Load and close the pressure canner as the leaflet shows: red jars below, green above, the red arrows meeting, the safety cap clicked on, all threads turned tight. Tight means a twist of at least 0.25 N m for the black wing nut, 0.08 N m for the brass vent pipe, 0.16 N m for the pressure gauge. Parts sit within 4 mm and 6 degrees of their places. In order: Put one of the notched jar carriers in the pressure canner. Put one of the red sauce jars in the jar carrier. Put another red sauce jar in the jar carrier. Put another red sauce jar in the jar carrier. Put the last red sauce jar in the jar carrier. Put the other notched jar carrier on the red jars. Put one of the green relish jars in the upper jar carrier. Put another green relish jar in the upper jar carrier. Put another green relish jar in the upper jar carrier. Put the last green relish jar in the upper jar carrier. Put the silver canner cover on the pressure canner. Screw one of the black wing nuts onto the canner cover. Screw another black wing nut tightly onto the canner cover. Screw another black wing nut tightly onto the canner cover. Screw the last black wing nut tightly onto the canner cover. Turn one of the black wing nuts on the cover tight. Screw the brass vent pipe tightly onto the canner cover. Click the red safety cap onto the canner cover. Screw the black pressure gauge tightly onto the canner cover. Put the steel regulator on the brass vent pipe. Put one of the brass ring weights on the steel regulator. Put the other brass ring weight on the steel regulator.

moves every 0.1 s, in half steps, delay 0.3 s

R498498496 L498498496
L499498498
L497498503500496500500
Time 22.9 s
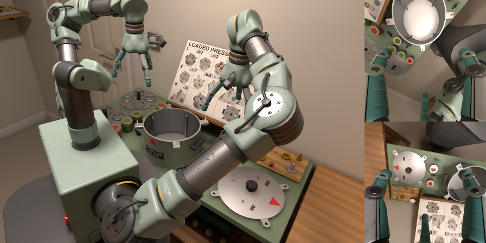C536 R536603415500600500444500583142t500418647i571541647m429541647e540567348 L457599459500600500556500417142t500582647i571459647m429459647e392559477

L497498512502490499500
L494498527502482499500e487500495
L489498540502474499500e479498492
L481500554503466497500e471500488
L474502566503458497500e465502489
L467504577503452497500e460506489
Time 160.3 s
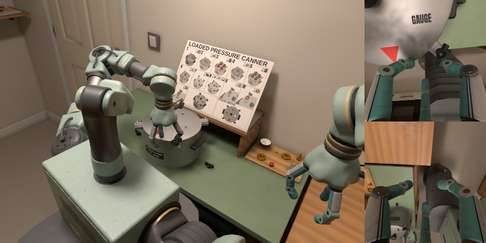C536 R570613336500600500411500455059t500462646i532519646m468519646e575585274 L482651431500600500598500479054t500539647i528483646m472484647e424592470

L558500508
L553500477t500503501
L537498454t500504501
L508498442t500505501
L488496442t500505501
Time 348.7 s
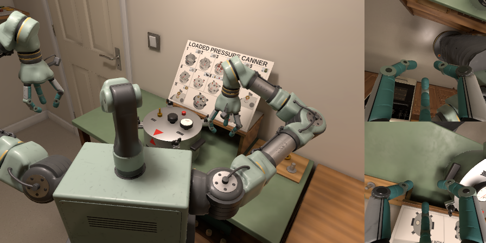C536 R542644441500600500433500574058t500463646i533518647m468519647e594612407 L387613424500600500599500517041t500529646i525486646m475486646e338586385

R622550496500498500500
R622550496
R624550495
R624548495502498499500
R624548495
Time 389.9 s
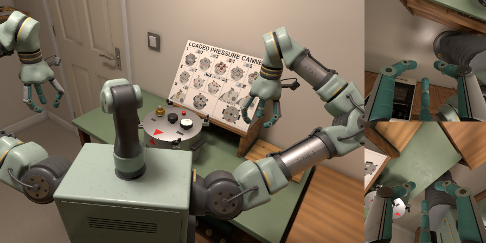C536 R560613414499600501466500406047t500469647i527516647m472516647e604587371 L387613424500600500599500517041t500529646i525486646m475486646e338586385

hold
hold
hold
hold
R499498498
hold
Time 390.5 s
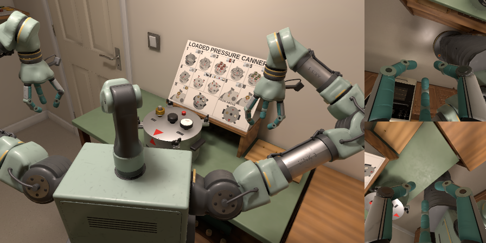C536 R561613413500600500466500406047t500469647i527516647m472516647e605587369 L387613424500600500599500517041t500529646i525486646m475486646e338586385

hold
R498498496
hold
hold
hold
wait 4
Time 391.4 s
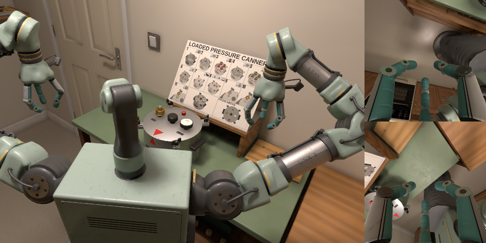C536 R561613412500600500466500406047t500469647i527516647m472516647e605587369 L387613424500600500599500517041t500529646i525486646m475486646e338586385

hold
hold
hold
hold
hold
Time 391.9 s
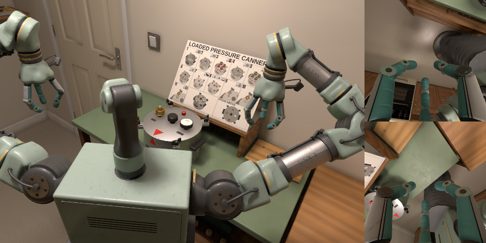C536 R561613413500600500466500406047t500469647i527516647m472516647e605587369 L387613424500600500599500517041t500529646i525486646m475486646e338586385

done
